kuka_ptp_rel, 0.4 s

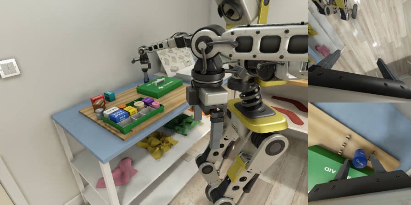R joints 88 71 -104 49 -80 77 -18, 414 -627 70, 0 0 -100, -9 -100 0, 58. L joints 3 109 10 126 113 -89 37, 305 343 247, 0 0 -100, 0 100 0, 110. Torso joints 416. Base. Camera 447 716 519, -5 -90 -44, -99 10 -9

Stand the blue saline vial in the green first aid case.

R: PTP_REL {A1 -0.61, A2 -0.17, A3 -0.05, A4 -0.28, A5 0.34, A6 -0.54, A7 -0.18}
L: PTP_REL {A1 -0.06, A2 0.04, A3 0.05, A4 -0.01, A5 0.02, A6 0.03, A7 0.01}
